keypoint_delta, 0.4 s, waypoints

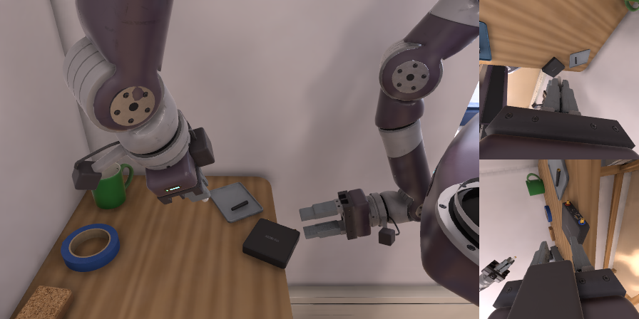R 156 483 505, -96 29 0, 29 96 2, 44. L -53 287 368, 22 85 47, -22 -43 88, 8. Camera 553, 1 54 84, 100 -3 0

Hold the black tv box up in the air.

R523574496506440507476446506 L500500500501504494498498507
